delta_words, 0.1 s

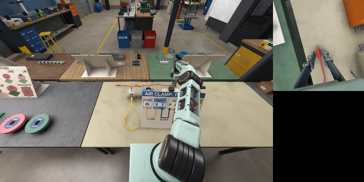R 415 703 718, 20 97 10, 0 10 -99, 28. Base. Head 0 49. Camera 729, 0 75 66, 100 0 0

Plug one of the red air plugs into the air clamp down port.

R down 2 tipaway 0 close 28 B500500500 E499500
